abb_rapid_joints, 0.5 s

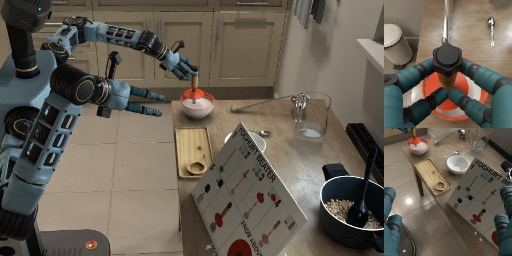R joints 67 85 -9 114 -53 87 -103, 370 -266 1216, 52 63 -57, 81 -57 11, 112, tips 19 -66 131, 19 66 131, -19 66 131, -19 -66 131. L joints 63 86 -63 115 -120 46 -51, 569 384 931, 78 -2 -63, -2 -100 1, 18, tips 19 16 131, 19 -18 131, -19 -7 128, -19 7 128. Torso joints 590. Base. Camera 403 -1181 1778, 9 81 -58, 100 -9 3
T_ROB_R: MoveAbsJ [66.9,84.6,-8.7,114.1,-53.3,87.1,-102.5], vmax, fine, tool0;
T_ROB_R: g_MoveTo 111.7;
T_ROB_R: Set_thumb [18.6,-65.8,131.2];
T_ROB_R: Set_index [18.6,65.7,131.2];
T_ROB_R: Set_middle [-18.6,65.7,131.2];
T_ROB_R: Set_ring [-18.6,-65.7,131.2];
T_ROB_L: MoveAbsJ [62.9,86.0,-63.3,114.7,-120.4,46.2,-51.2], vmax, fine, tool0;
T_ROB_L: g_MoveTo 18.3;
T_ROB_L: Set_thumb [18.8,16.4,131.2];
T_ROB_L: Set_index [18.6,-18.2,130.6];
T_ROB_L: Set_middle [-18.6,-6.5,127.6];
T_ROB_L: Set_ring [-18.6,7.0,127.6];
Set_torso [589.8];
Set_base [0.0,0.0,0.0];

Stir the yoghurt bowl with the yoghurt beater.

T_ROB_R: MoveAbsJ [66.7,84.8,-8.7,114.1,-53.1,87.0,-102.6], vmax, fine, tool0;
T_ROB_L: MoveAbsJ [65.9,85.8,-60.2,114.6,-115.8,51.2,-54.3], vmax, fine, tool0;
T_ROB_L: g_MoveTo 3.2;
T_ROB_L: Set_thumb [18.8,7.7,128.3];
T_ROB_L: Set_index [17.6,-5.1,125.6];
T_ROB_L: Set_middle [-18.6,-4.4,126.6];
T_ROB_L: Set_ring [-18.6,4.7,126.5];
Set_base [0.0,-0.1,0.0];
